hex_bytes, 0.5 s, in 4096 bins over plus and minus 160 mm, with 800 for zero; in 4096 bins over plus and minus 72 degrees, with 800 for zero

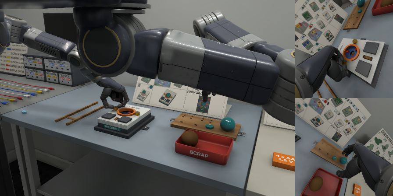R 194 229 723, 0 100 0, 47 0 88, 63, tips 15 8 124, 24 85 125, 7 86 126, -10 40 66, -21 40 59. L -120 333 855, 0 100 -1, -91 -1 -41, 5, tips 18 -32 106, 18 -61 107, 7 -45 62, -10 -43 56, -22 -41 51. Base. Camera 382, 0 32 95, 100 0 0

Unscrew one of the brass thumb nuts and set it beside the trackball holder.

80080080080080080058D80080080080080080080080080080080080080080080080781F8007FE8051AEFFF800800800800800800800800800800800800800800800800800800
